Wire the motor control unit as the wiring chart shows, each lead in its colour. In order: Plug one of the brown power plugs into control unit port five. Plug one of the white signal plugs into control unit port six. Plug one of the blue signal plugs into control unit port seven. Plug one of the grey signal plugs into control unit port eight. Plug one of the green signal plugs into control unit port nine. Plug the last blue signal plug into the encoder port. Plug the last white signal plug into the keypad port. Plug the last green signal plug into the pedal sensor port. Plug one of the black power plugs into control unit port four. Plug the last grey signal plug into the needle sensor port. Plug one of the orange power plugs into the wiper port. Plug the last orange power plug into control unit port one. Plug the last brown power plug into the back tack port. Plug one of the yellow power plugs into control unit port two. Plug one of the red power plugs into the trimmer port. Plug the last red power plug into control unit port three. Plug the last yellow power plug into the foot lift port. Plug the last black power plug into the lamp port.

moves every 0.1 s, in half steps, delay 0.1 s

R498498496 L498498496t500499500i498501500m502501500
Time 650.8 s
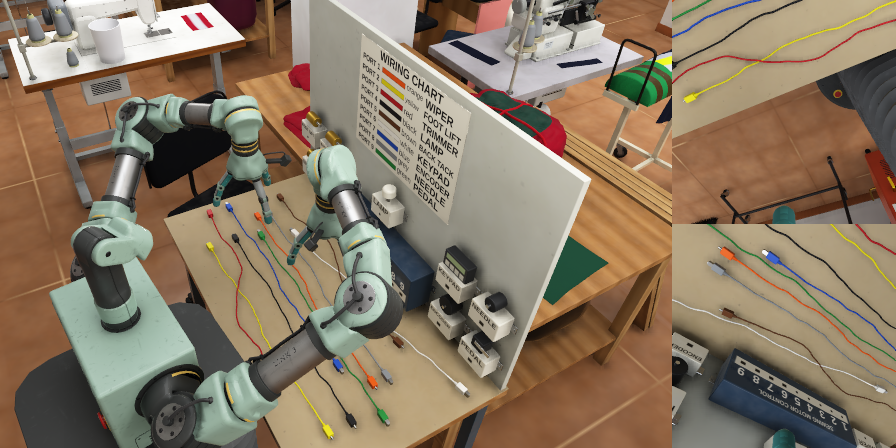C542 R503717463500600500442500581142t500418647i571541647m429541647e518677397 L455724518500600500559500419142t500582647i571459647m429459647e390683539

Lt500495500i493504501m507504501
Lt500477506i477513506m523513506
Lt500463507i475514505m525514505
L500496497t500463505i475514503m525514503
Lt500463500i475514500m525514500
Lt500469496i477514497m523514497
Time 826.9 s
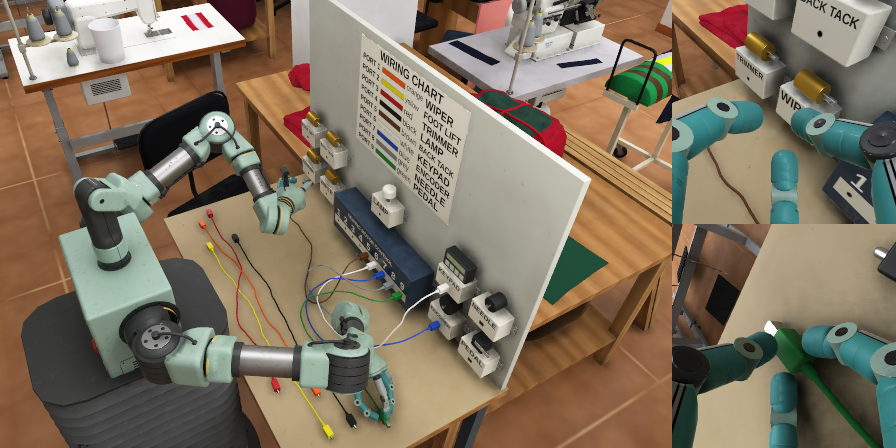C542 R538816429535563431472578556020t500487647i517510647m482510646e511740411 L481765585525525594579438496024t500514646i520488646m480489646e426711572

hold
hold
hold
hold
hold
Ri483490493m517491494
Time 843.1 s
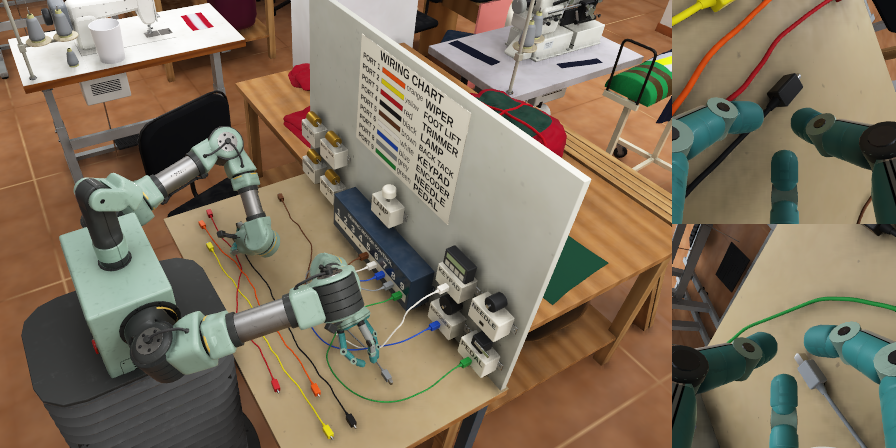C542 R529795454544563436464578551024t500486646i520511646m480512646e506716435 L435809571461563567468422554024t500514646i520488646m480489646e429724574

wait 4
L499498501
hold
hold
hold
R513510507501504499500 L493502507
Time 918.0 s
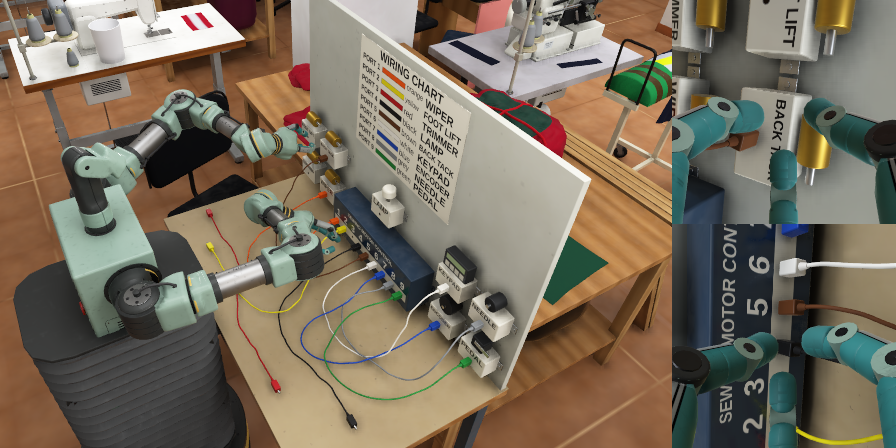C542 R505786540582557498445581521021t500487646i518511646m481510646e487734481 L479751618548545575483420558030t500523651i520489646m480488647e394719614

R461534380503544514500 L386542473488458513500
R458534380503546514500 L380548471489460517500
R456534380502546513500 L377552471488462522500
R451532382502546513500 L377554471488464525500
R449530382500546511500e502472480 L378558469488466525500
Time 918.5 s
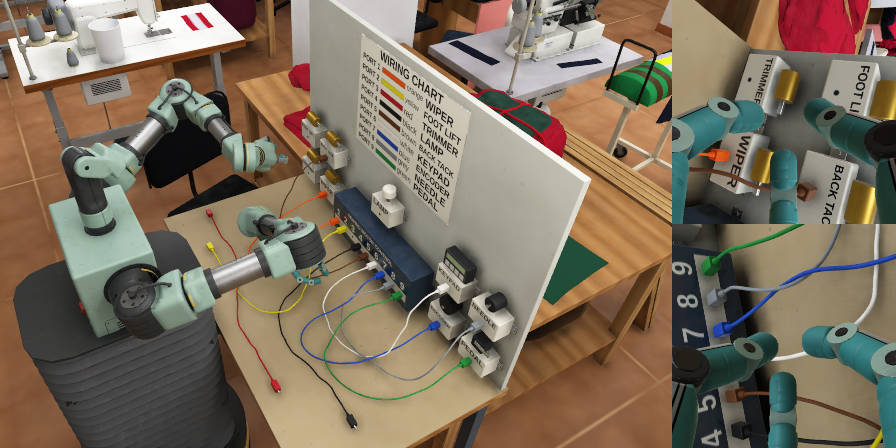C542 R496793515573564475448575540021t500487646i518511646m481510646e486722478 L455762613521555581476423559030t500523651i520489646m480488647e393708611

R444528383498546511500e502482483 L380560468488468525500
R442526386496546510500 L384566466488468522500
R438522388493544510500 L387570466488470522500
R433520389492544509500 L391578465490470523500
R429516391490546507500e501494493 L397584464491472522500
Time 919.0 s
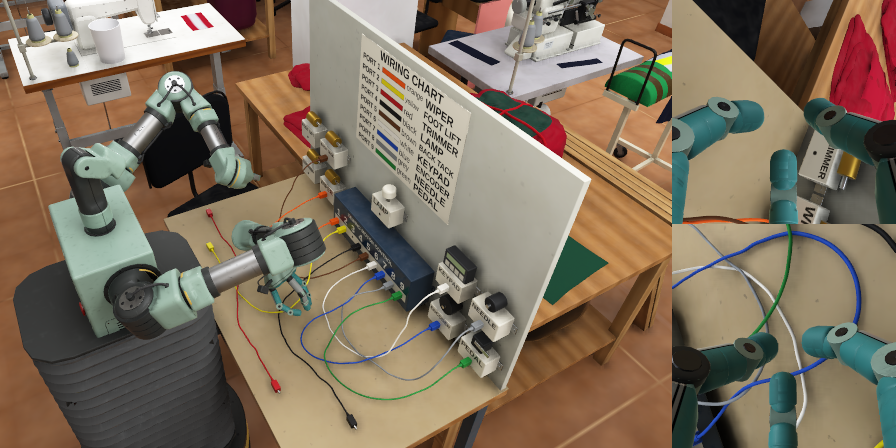C542 R486799494559567455456573553021t500487646i518511646m481510646e486719476 L433774607497562578475423559030t500523651i520489646m480488647e394702607

R428516392489546506500e503502494 L408594461492474520500
R428514395486546506500e508510488 L421602459495478517500
R429518397486542506500 L432608462496482516500
R435522399486540506500 L441608470498486514500e554594495
R451530414490530505500 L451598485498490511500
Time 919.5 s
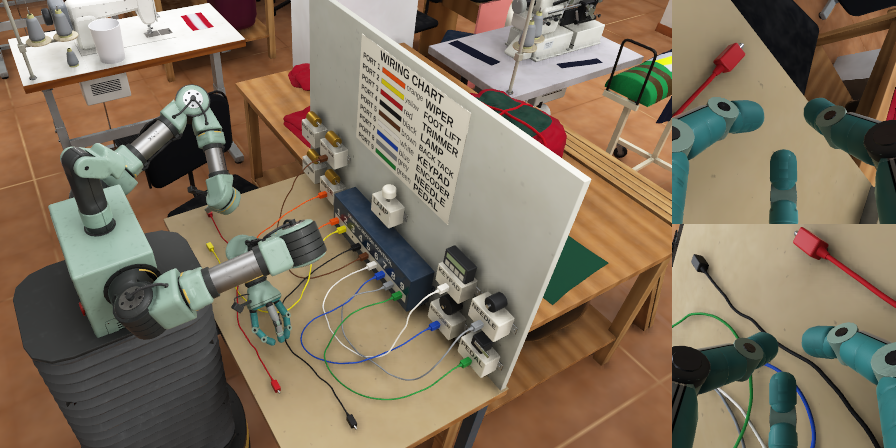C542 R470802471538565434471576558021t500487646i518511646m481510646e487718474 L414795600476563574476422558030t500523651i520489646m480488647e404710603

R473538435494520503500 L465580503
R491534459 L478556512499496501500
R498522479
R500508492
hold
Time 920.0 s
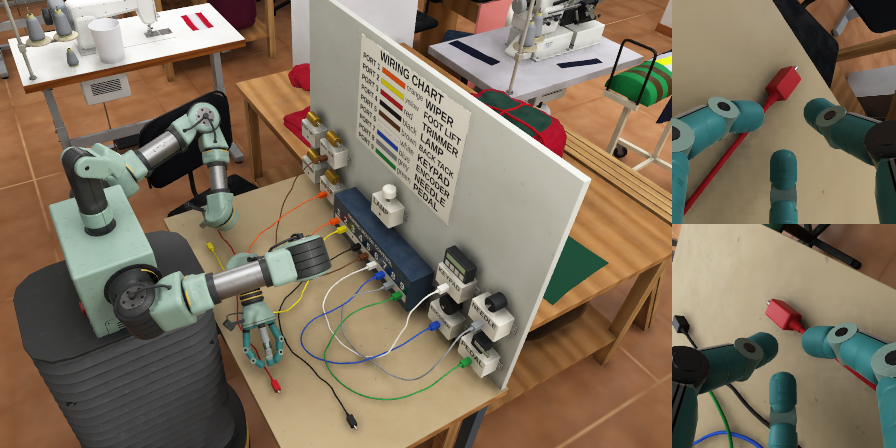C542 R466809460529563428476578558021t500487646i518511646m481510646e490726470 L409809600471563572476422558030t500523651i520489646m480488647e408724605

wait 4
R499498501
L499498501
hold
hold
hold
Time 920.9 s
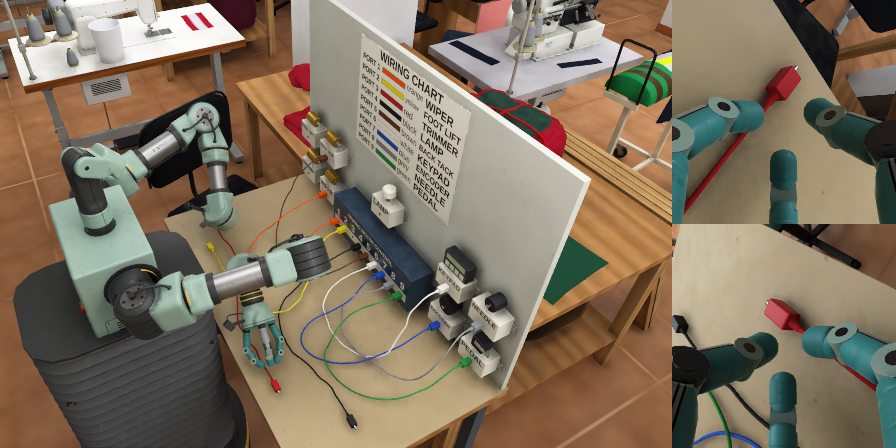C542 R466809460529563428476578558021t500487646i518511646m481510646e490726470 L409809600471563572476422558030t500523651i520489646m480488647e408724605

hold
R500504489500494500500 L492504509500496500500e482520522
R502510480500486500500 L485512522499490501500e467534535
R504516466500480500500 L477520536499488501500e454544544
R507520460500478500500 L475524542500488500500
R511520459500484500500e515540457 L476522538500492500500
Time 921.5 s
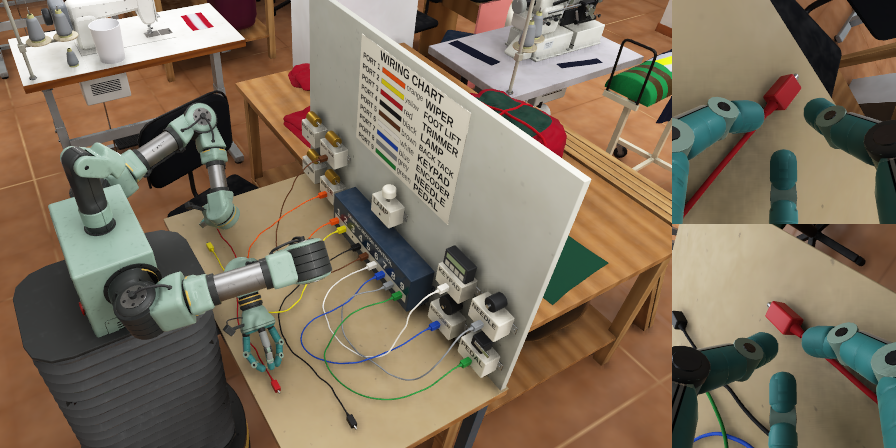C542 R467811458534563430473578557021t500487646i518511646m481510646e490728469 L407811603467563571474422557030t500523651i520489646m480488647e404728610

R514518461e515542448 L481516529
R513516468e515534448 L487510520
R510514477e510522463 L491508513
R507508487e505514477 L495504509
hold
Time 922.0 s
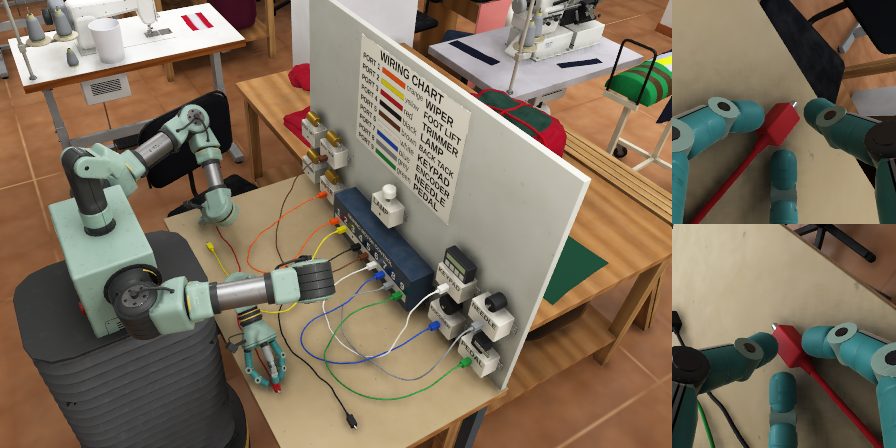C542 R470815451538563432469578555021t500487646i518511646m481510646e493735461 L403815610465563569472422556030t500523651i520489646m480488647e397732615

hold
hold
hold
Lt500496498i486508497m514508497
Lt500492497i479512488m521512488
Lt500492497i479511488m520512488
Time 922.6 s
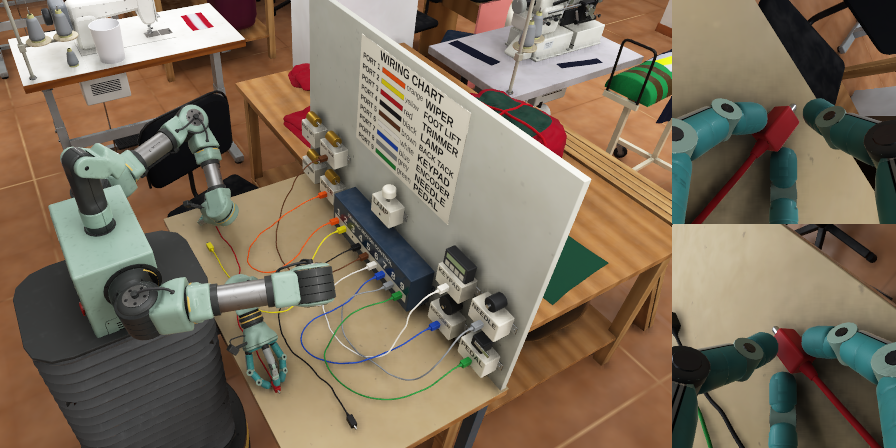C542 R470815450538563432469578555021t500487646i518511646m481510646e493735460 L403816610465563569472422556021t500521650i515492646m485491646e397733615

Li479509486m521511486
Lt500496498i477504486m522506486
Lt500494497i475501486m524503486
Lt500492495
Lt500490494
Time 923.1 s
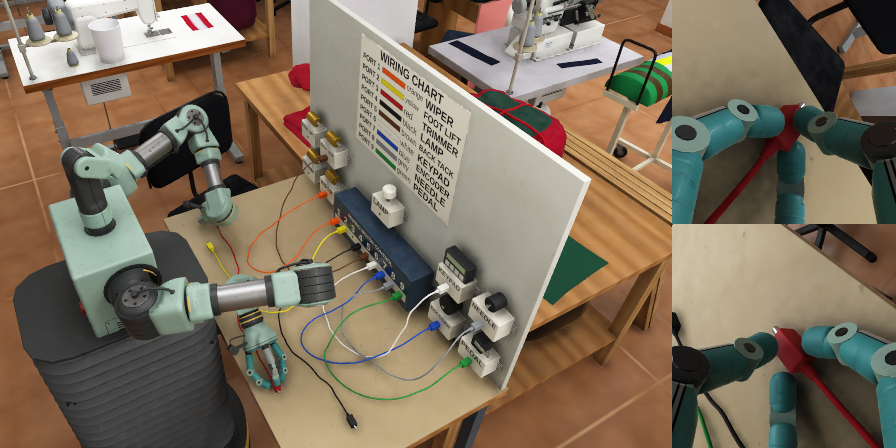C542 R470815450538563432469578555021t500487646i518511646m481510646e493735460 L403816610465563569472422556011t500515647i512498642m487497643e397733615

Lt500491495
hold
hold
Ri485492496m515492496
Ri479488488m521489488
Ri480488487m521489487
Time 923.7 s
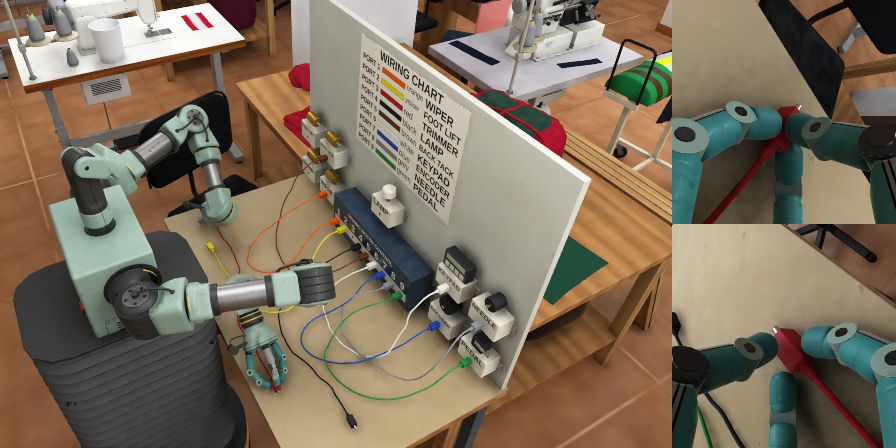C542 R470815450538563432469578555018t500487646i517510646m483509646e493735460 L403816610465563569472422556008t500510644i512497643m486496644e397733615

Ri479490486m522492486
Rt500499500i477495486m524496486
Ri476498485m526500485
hold
Rt500501500
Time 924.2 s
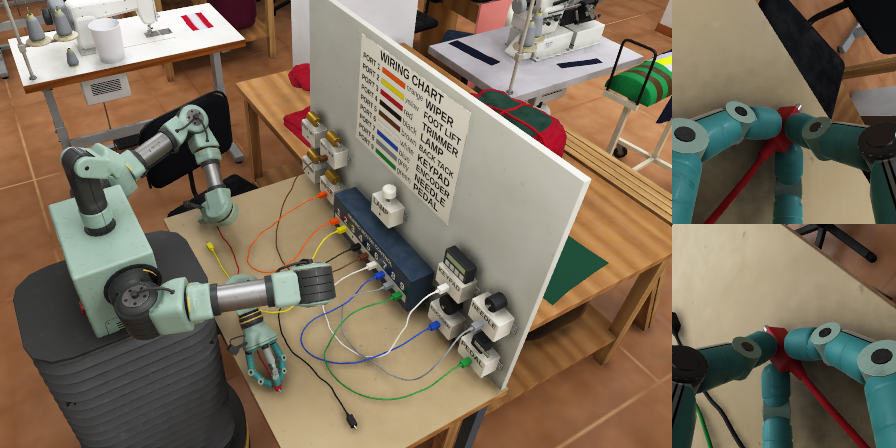C542 R470815450538563432469578555011t500486647i513502643m488502643e493735460 L403816610465563569472422556008t500510644i512496643m486496644e397733615

Rt500502500i475497485m524499485
hold
hold
R495474506 L501476493
R494450519499498499500 L508454488500502500500
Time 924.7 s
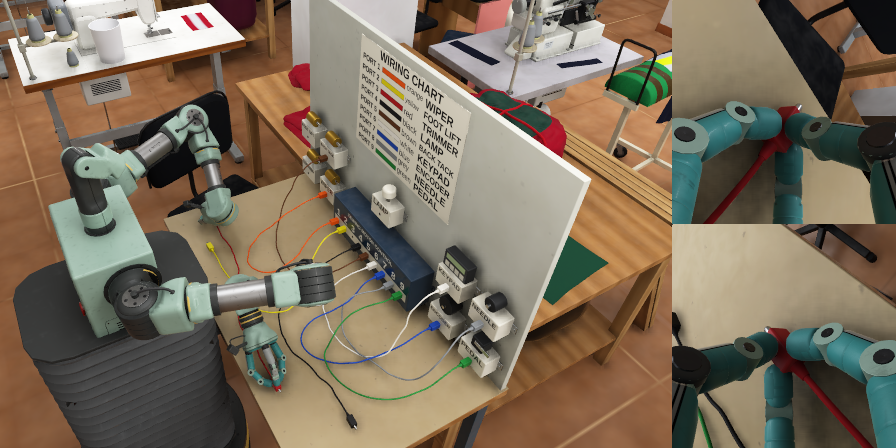C542 R470815450538563432469578555010t500487647i514503643m488503643e493735460 L403816610465563569472422556008t500509644i512496643m486496644e397732615

R510426542497488494500 L520426502500512500500
R534420564495480490500e478420545 L531416523501524501500
R560424580494470486500e477426539 L539416549503534503500
R574432588492466485500 L544426565503540503500
R580440593494462483500 L549436570501542501500e414502543
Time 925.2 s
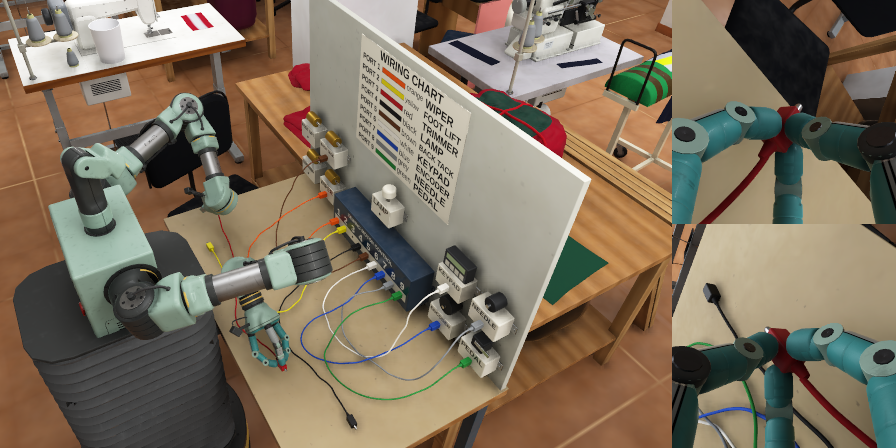C542 R475803459547560435467580550010t500487647i514503643m488503643e490722467 L408803613472563573479422559008t500509644i512496643m486496644e394722615

R579446597494460483500 L555442567503544500500e413520544
R572454605495456485500 L563444558504544496500
R564462611495454485500 L568444550505544494500
R554468618498452487500e493506529 L574444544505544491500
R547474623499452486500e498520528 L578446539505544491500
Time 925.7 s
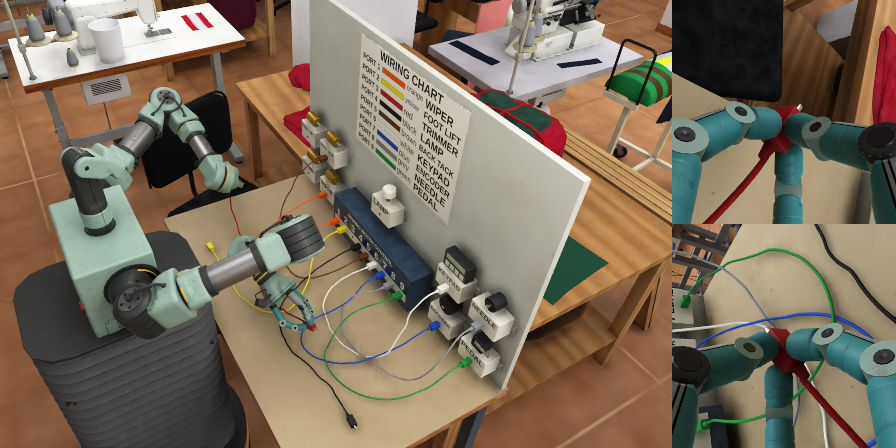C542 R493791483572550452463586534010t500487647i513503643m488503643e485714476 L423790628499562579499421561008t500509644i512496643m486496644e374726625

R539478623500452489500 L581446536507544490500
R535482625502450489500 L582448532507544487500
R529486625502450491500e506542511 L585448529507544487500
R528488626502450491500e507548510 L586450525505544486500
R523490628502450491500e510556507 L587454523505544488500
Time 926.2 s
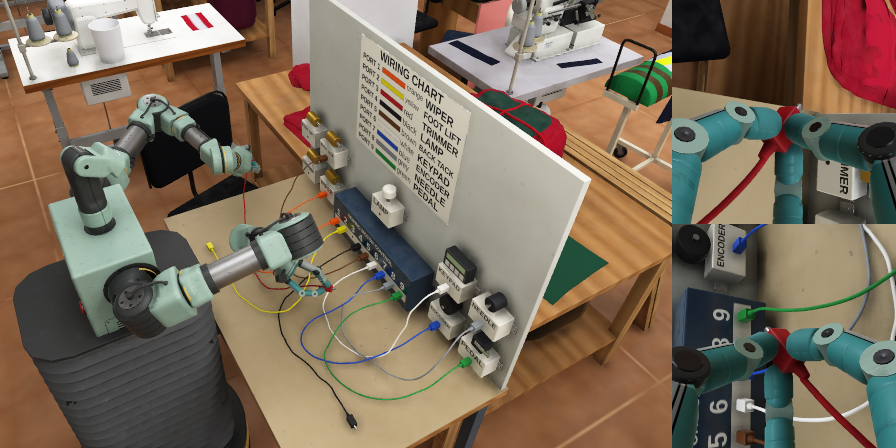C542 R501788508587544477460589522010t500487647i513503643m488503643e485718479 L439780635525558577510419558008t500509644i512496643m486496644e367732627

R519492629503450494500 L586460522505544488500
R518494628503450494500 L583468522504546490500
R519496624501450496500 L580480520504546493500
R520500620500450497500 L573494516503546494500
R517504617497450500500 L564512513503546497500
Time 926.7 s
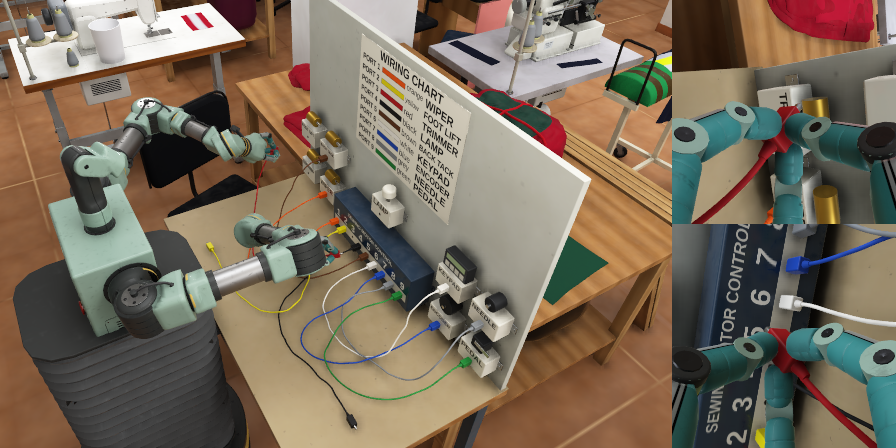C542 R505786537591541509459591509010t500487647i514503643m488503643e488733479 L457773641551553567521416550008t500509644i512496643m486496644e362736629

R513510607493450505500 L551538506503546503500
R506518593489452509500 L538562503503544508500
R498528567482458516500 L525590499502542513500
R493540537477466522500 L517608497501540517500
R496550519474474525500 L515608498501534517500
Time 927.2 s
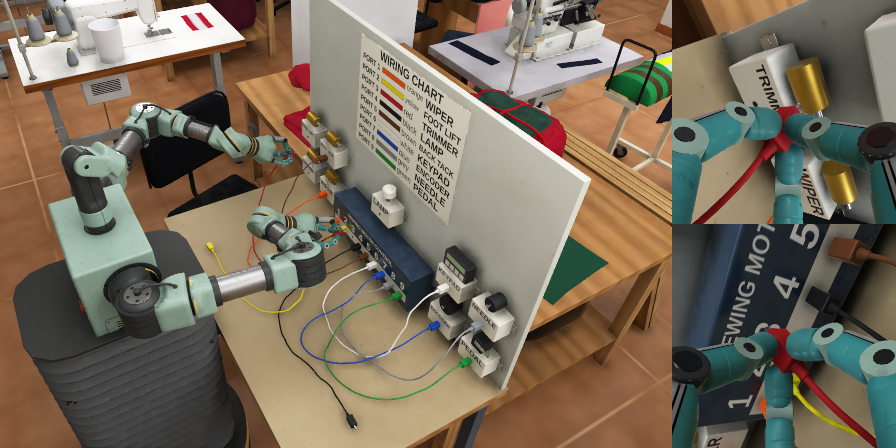C542 R508789559582546534455589489010t500487647i514503643m488503643e488740479 L468781643568554550538416539008t500509644i512496643m486496644e360740629

R505554510477482522500 L520592502502526513500
R517548511485490516500 L527568506502516507500
R523540513 L527546509
R519524509 L519524506
L509508502
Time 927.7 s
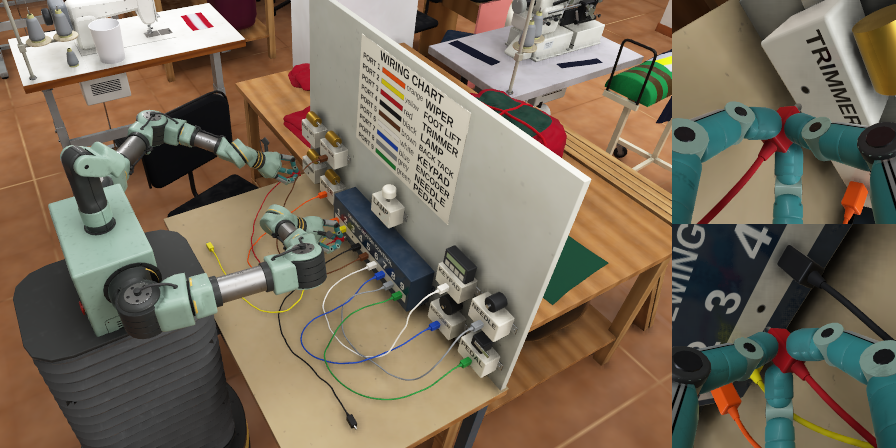C542 R510801564570561536446579470010t500487647i514503643m488503643e488742479 L473801644571560538552420530008t500509644i512496643m486496644e364747628

R501500499500498500500
hold
hold
hold
R500496497
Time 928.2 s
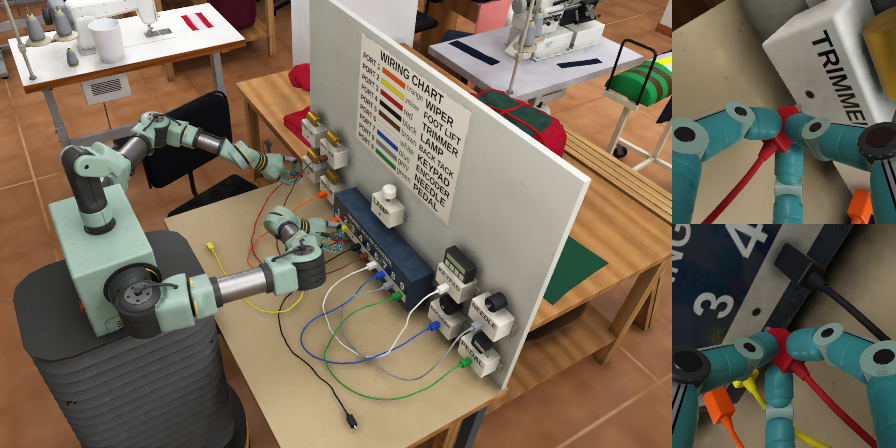C542 R511802564570562537446579470010t500487647i514503643m488503643e488742479 L474802645571560538551420530008t500509644i512496643m486496644e364747628

hold
R500494494
hold
hold
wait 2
R507498501499502499500 L507496498
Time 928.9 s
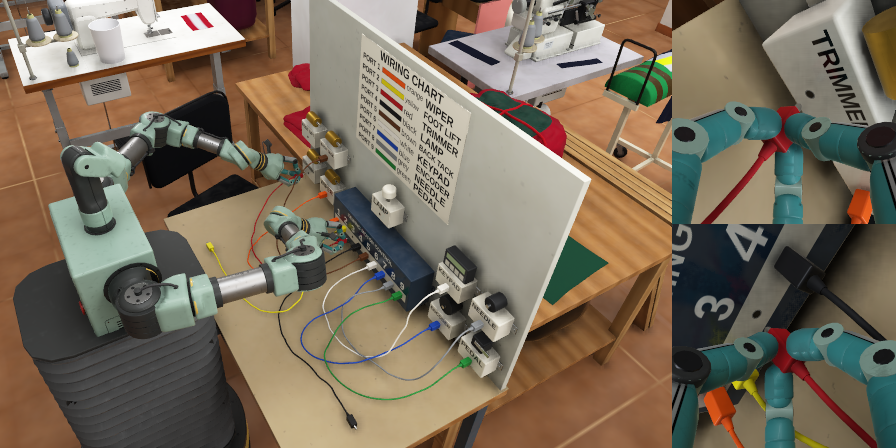C542 R511802564570562537446579470010t500487647i514503643m488503643e488742478 L474802645571560538551420530008t500509644i512496643m486496644e364747628

R514498505 L513494501503500500500
R516498506497500500500 L516494504
R513498507 L513494504
R510496504 L510496504
R509496505 L510496504
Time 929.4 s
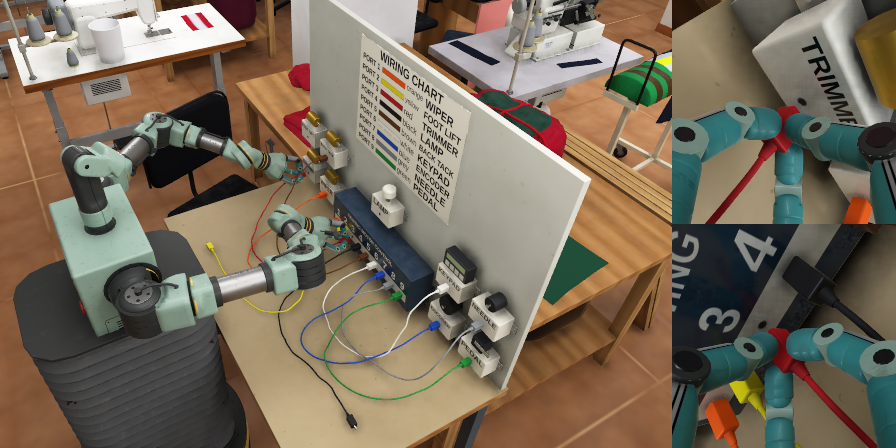C542 R514802566570562536446578469010t500487647i514503643m488503643e488742479 L477801646571559538552420530008t500509644i512496643m486496644e367747628

R510496504 L510496504
R510496504 L510496504
Rt500499500 L509496502
Rt500498500
Rt500497500
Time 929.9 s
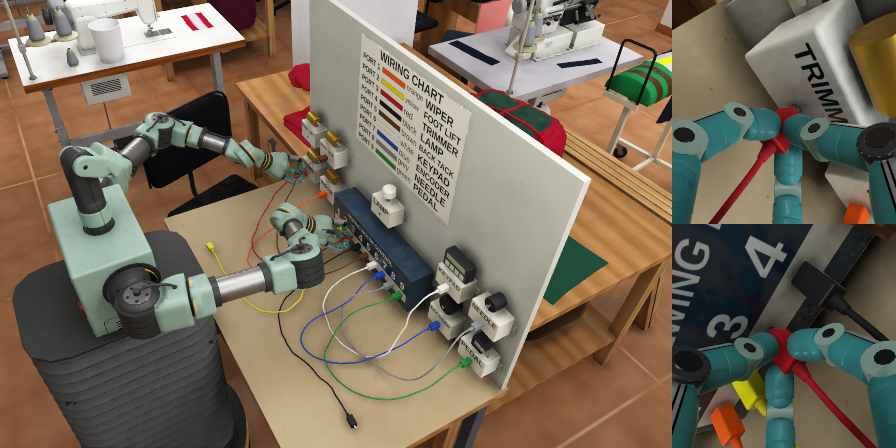C542 R515801566570562536446578468011t500487647i514503643m488504642e488742480 L478801646571559538552420530008t500508643i512495643m486495644e368747627

hold
Rt500501500
hold
Lt500503506
hold
Lt500501506
Lt500502504
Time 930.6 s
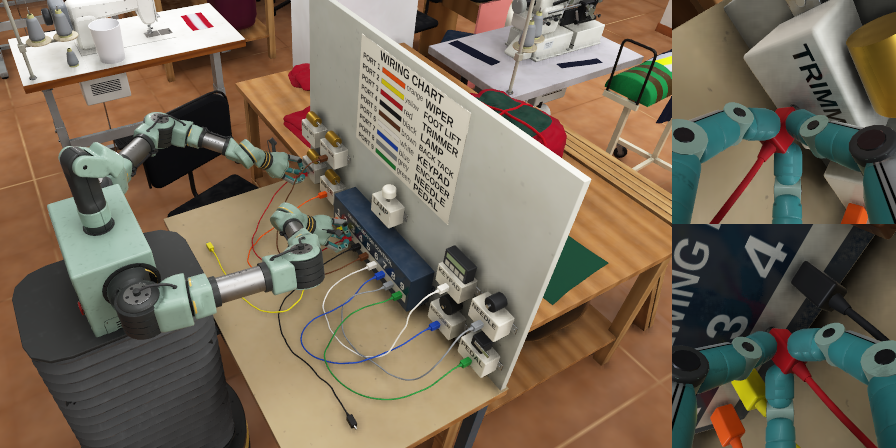C542 R515801566570562536446578468011t500486647i514504643m488504642e488742480 L478801646571559538552420529010t500511649i512495643m486495644e369747627

Lt500500501
Lt500499498
hold
hold
Lt500496495
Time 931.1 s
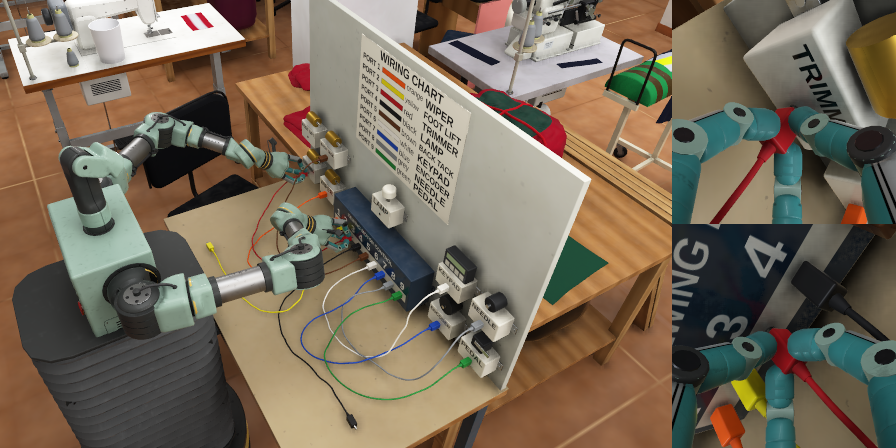C542 R515801566570562535446578468011t500486647i514504643m488504642e488742480 L478801647571559538552420530010t500512649i512495643m486495644e369747627

Lt500494492
Lt500494492
Lt500493492
Lt500495497
Lt500498503
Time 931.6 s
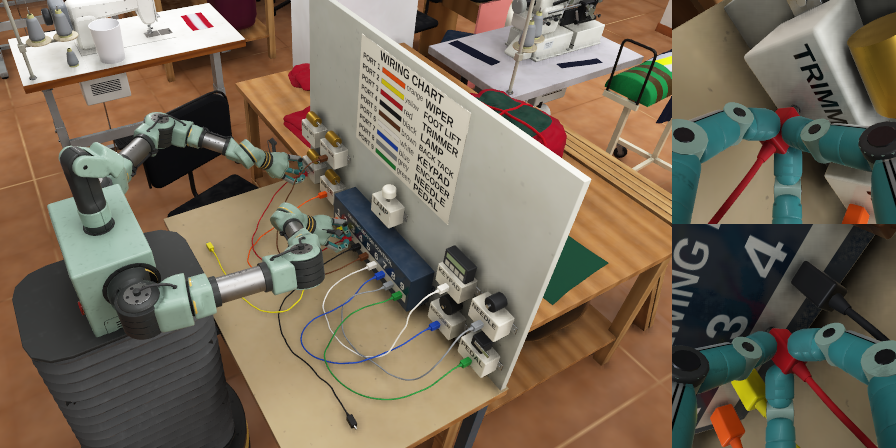C542 R515801566570562535446578468011t500486647i514504643m488504642e488742480 L478801647571560538552420530006t500506640i512495643m486495644e369747627

Rt500505500
Rt500509499 Lt500505507
Rt500512499 Lt500510508
Rt500512497 Lt500513509i476506485
Rt500512496 Lt500511505
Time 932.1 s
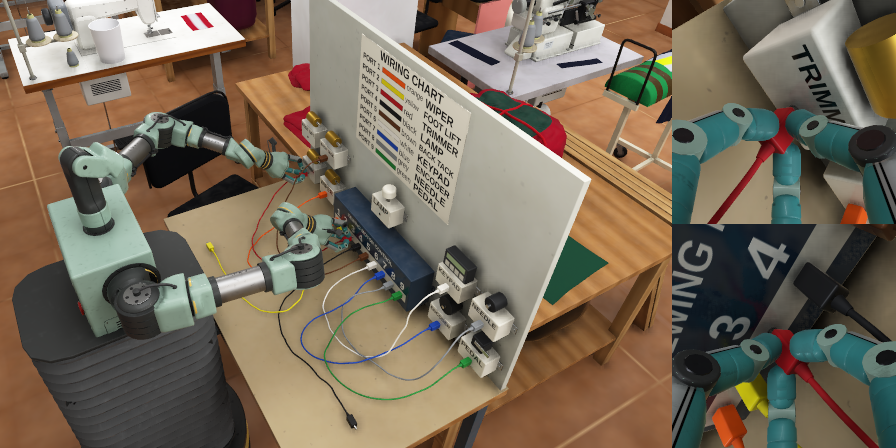C542 R515801566570562536446578469009t500491649i514506643m488506643e488742480 L478801647571559538552420530012t500515650i512495643m486495644e369747627

R503504500500500500500t500510494i475492484m524494485 Lt500503500
Lt500495496
hold
Lt500493496
hold
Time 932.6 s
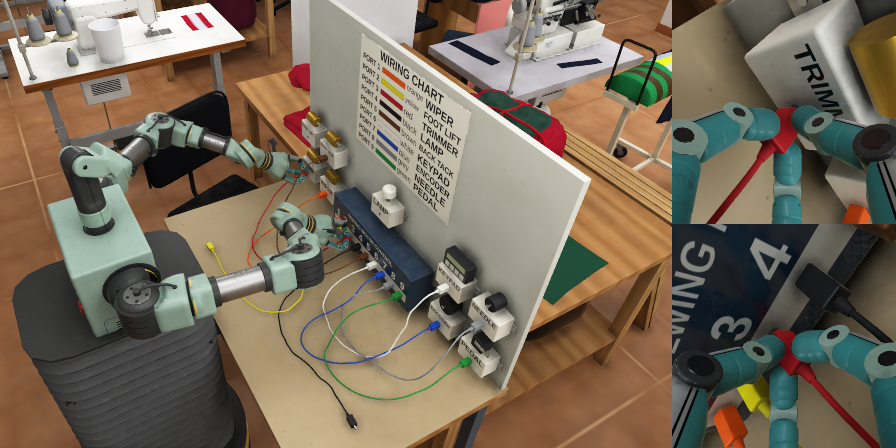C542 R515801566570562536447579469009t500492647i514507644m488507643e488742480 L478801647571560538552420530011t500514649i512495643m486495644e369747627

Lt500495497
Lt500494497
Lt500492496
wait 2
R504502498 L504498498501500496500
R506500500 L507500498503500494500
R510500501 L510500501
R516500504 L516500504
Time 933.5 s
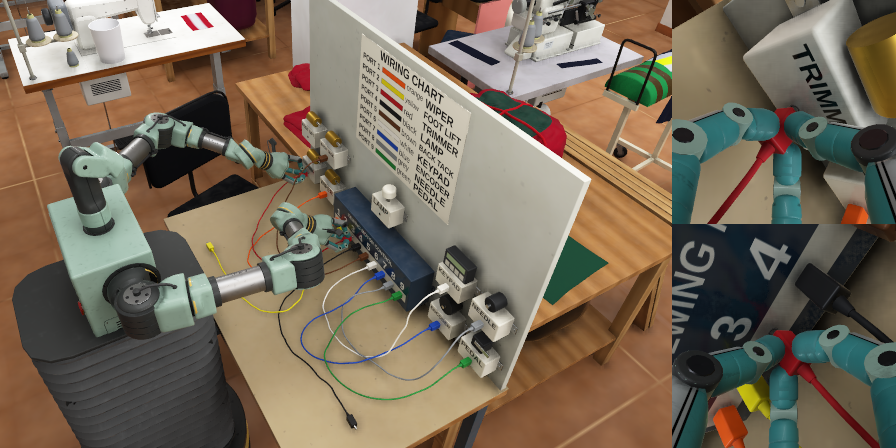C542 R515801566570562536447579469009t500492647i514507643m488507643e488742480 L478801646572558539550419529008t500509646i512495643m486494644e369749627

R516502504 Lt500501501
Lt500502502
Rt500496499 Lt500503502
Rt500494499 Lt500503502
Rt500493499
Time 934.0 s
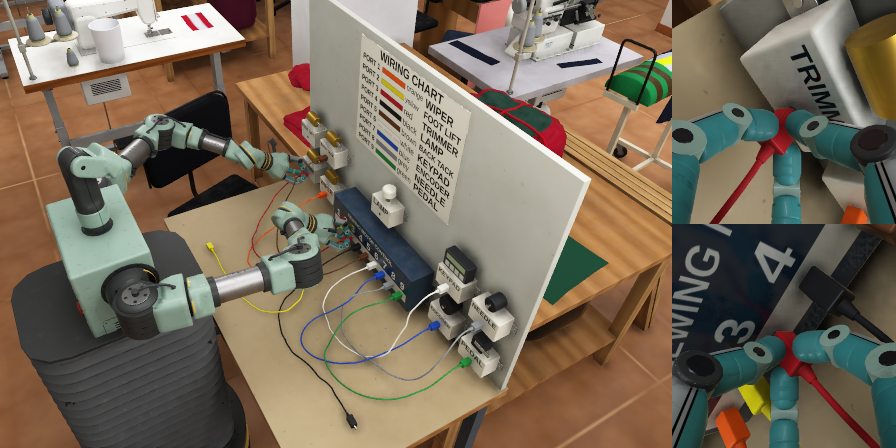C542 R516801567570562536446578468009t500492647i514507643m488507643e488742480 L479801647572558539550418529010t500511647i512494643m486494644e369749627

Lt500501500
R511500502t500501500i475493485m524495486 L510498504
R513500504501500496500t500504501 L510498507
R514502505503500494500 L513498509
R517502508 L515498511t500496498
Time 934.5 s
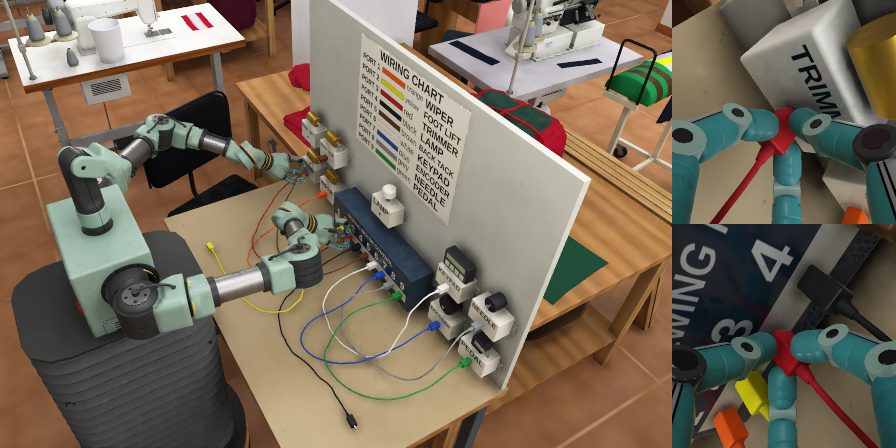C542 R516801567570562536447578468011t500488646i514506643m488506642e487743481 L479802647572558539550418529011t500512648i512494643m486494643e370749627

R522502509 L519498512t500494497
R524500509503502497500t500502500 L522498512t500492496
R523502508t500503499 L520500511t500492497
R519500506t500504499 L516500509501500499500
R517502505t500504498 L513500507t500495498
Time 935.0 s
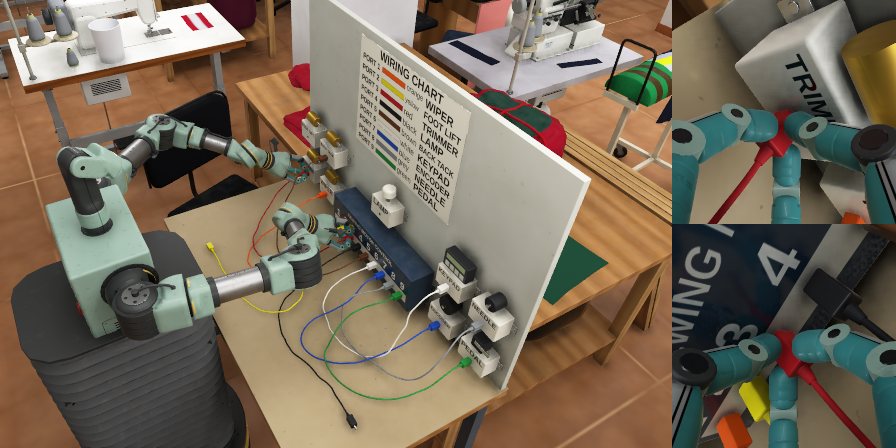C542 R517801568571561536448580469010t500490647i515506643m489506642e487743481 L480801648572558539550418529009t500509646i512493643m486494643e371748627

R511502502 L509502502
R507502498 L504502498
R503500497 L501502496
R501500496 L500500494
hold
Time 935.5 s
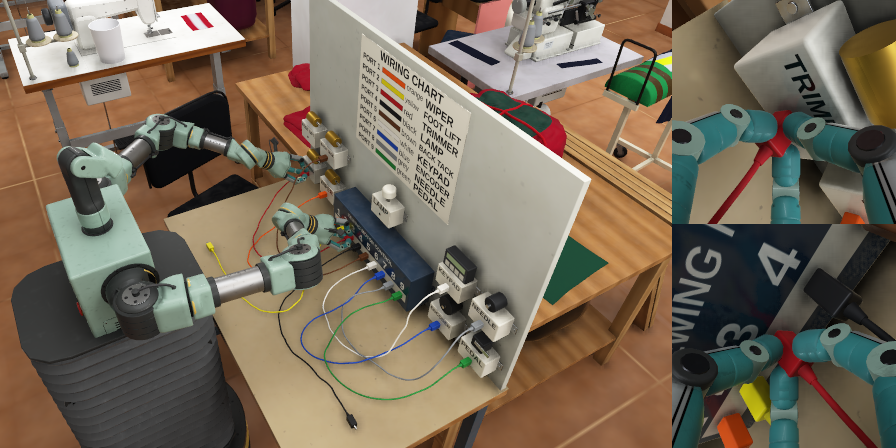C542 R517801568571560536448580470010t500490647i515506643m489506642e487743481 L480801648572557539550418528009t500508646i512493643m486494643e370749627

hold
hold
Lt500506500i503497498m496497498
Lt500509500i510494498m490494498
Lt500511500
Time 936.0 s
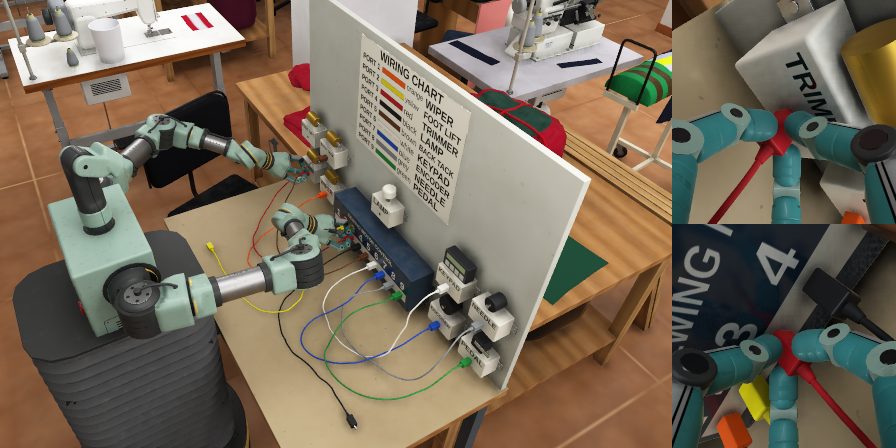C542 R517801568571560536448580470010t500490647i515506643m489506642e488743481 L480801648572557539549418528012t500511646i513493642m485493643e369749627

Lt500505500i509494497m489493498
Lt500501501i506496500m496498501
Lt500496502i502499502m500500502
Lt500493502i499501503m503502502
Lt500491501
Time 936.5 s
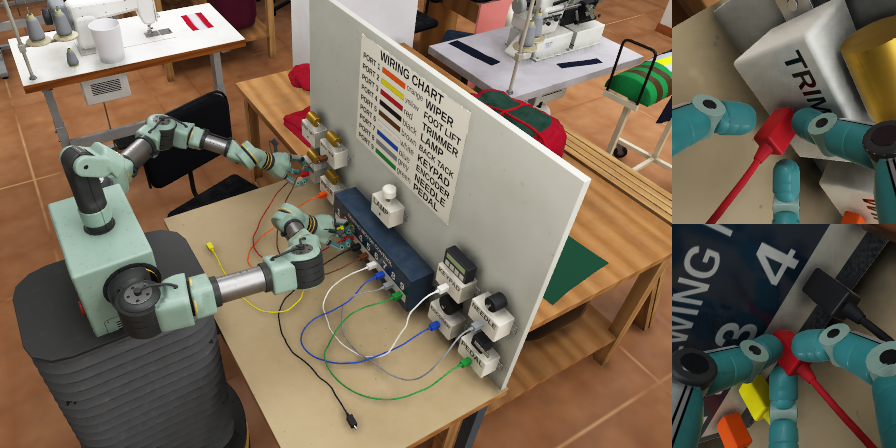C542 R517801567571560536448580470010t500490647i514506643m489506642e488743480 L480801647572557539549418528029t500513646i523487641m476488642e370749627

Lt500496500m502501501
Lt500499499
Lt500503497
Lt500505496
Lt500506495
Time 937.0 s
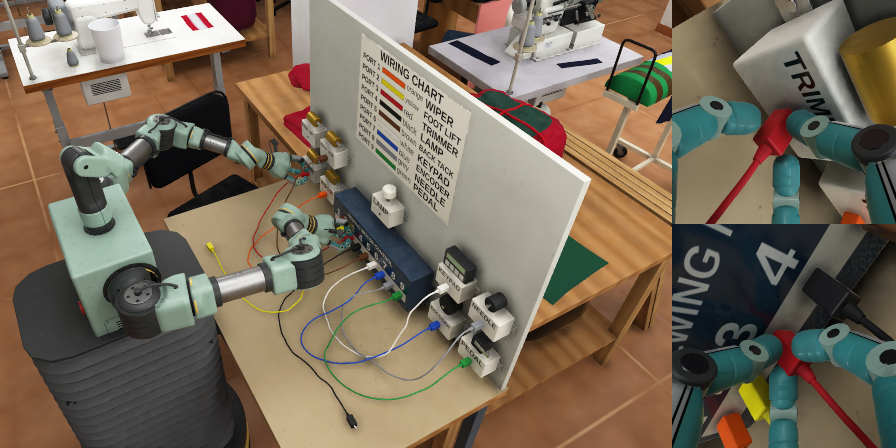C542 R517801567571560536448580470010t500490647i515506643m489506642e487743480 L480801647572557539549418528024t500511646i521488642m478489644e369749627

Lt500504499i499500501m501500500
Rt500493500i509505499m491505498 Lt500501502i499500502m502500501
Rt500490500i510506498m490506498 Lt500498503i499500503m502500502
Rt500488499 Lt500498503
Rt500492500i508505499m490506497 Lt500498502i499501502m501500502
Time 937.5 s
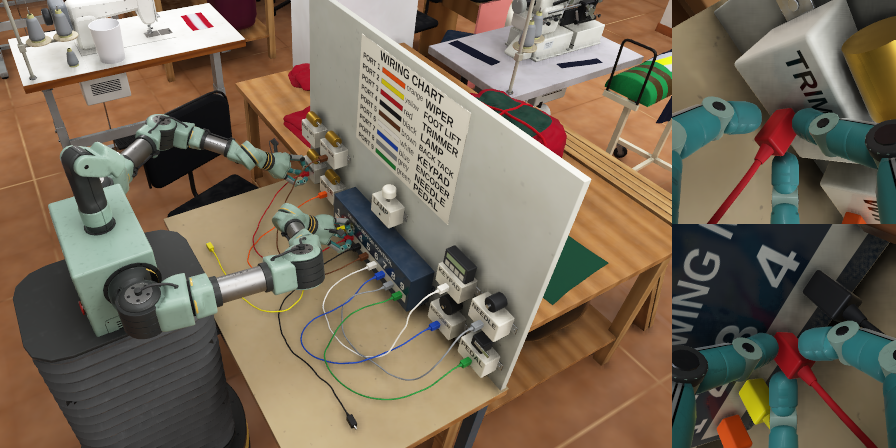C542 R517801568571560536448580470019t500487645i519509641m484508639e488743480 L480802647572557539550418528025t500514645i521488645m479489645e369749627

Rt500494503i506503502m488507500 Lt500499503
Rt500499505i505502504m485509502
R499498499t500500505i501499504m485509506 Lt500501502
Ri496496503m492505505 Lt500503500
Rt500498503i494494503m501498505 Lt500504499
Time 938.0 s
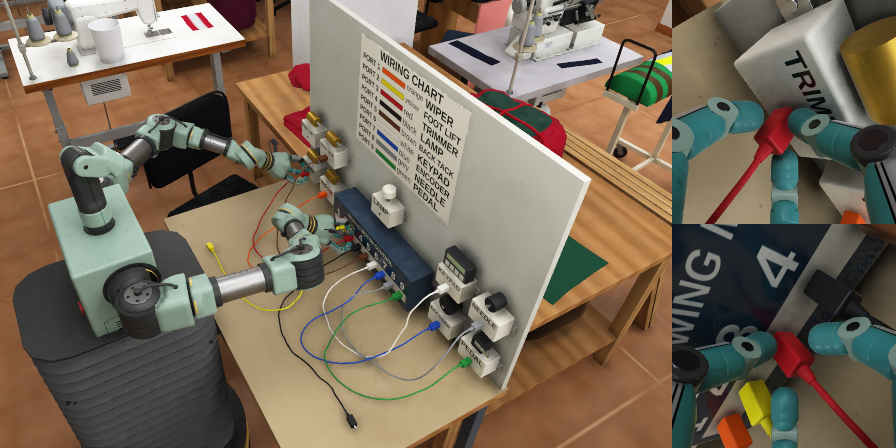C542 R517801567572560536448580470030t500487647i523511644m473516641e488743480 L480801647572557539549418528022t500512648i520489646m480489647e369749627

Ri492493501m508493503 Lt500506497
Ri497498499m508491503 Lt500506497
Ri501501497m511489499
Ri503503498m504497498 Lt500502500
Ri503503499m499502497 Lt500498503
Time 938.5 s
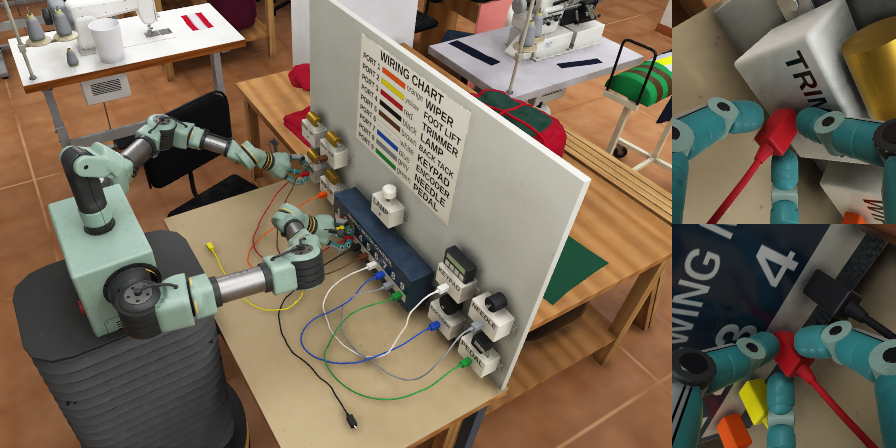C542 R517801567572560536448580470017t500488648i518506643m483507644e488743480 L480801647572557539549418528026t500517644i520489646m480489647e369749627

Ri500503502m498504501 Lt500497503
Ri499503503m499503504
Ri499502503
Rm500501503
Ri499500501
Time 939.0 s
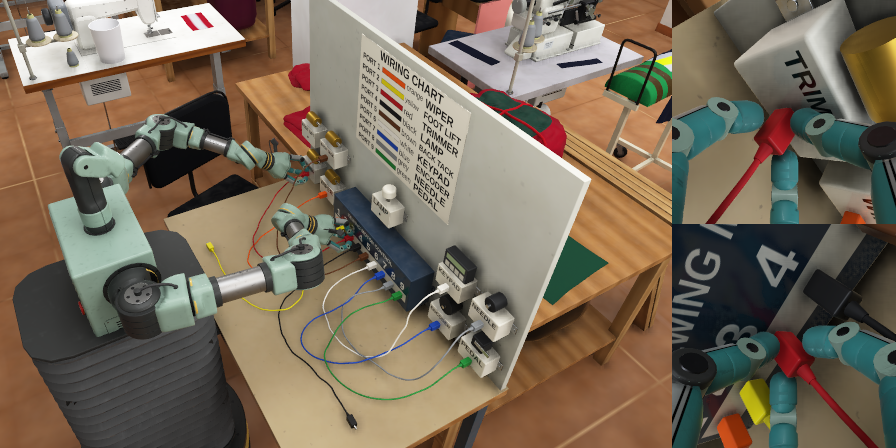C542 R517801567572560536448580470020t500488648i518511647m482510647e488743481 L480801647572557539549418528023t500513646i520489646m480489647e369749627

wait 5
R483486489
R463468484
R442440492502498504500
R431428510503496508500
R435450527503494511500
